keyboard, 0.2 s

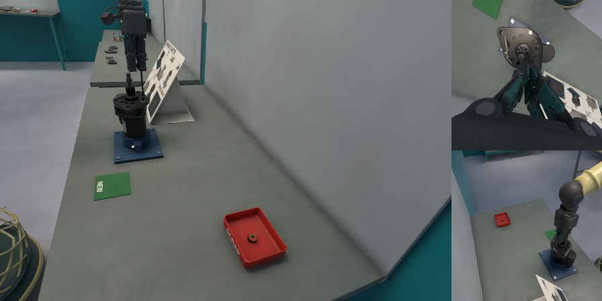R -257 193 754, -1 100 0, -55 0 84, 4. Base. Camera 464, 5 53 84, 100 -9 0

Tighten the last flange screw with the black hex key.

> r5 q2 x4
